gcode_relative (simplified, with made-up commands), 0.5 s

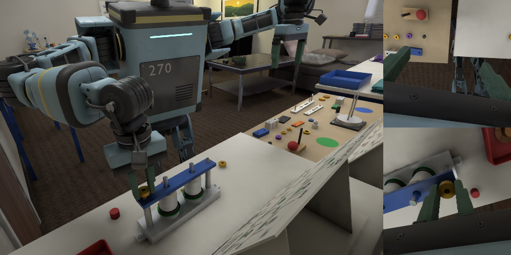R 526 -295 132, 0 0 -100, 3 -100 0, 24. L 394 298 313, 0 0 -100, 0 -100 0, 110. Base. Camera 900 -379 462, -78 44 -45, 51 86 -4

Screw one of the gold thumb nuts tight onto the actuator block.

T1 G91 G1 X-0.2 Y-0.2 Z-7.2 A0.0 B0.0 C0.0 S0.3
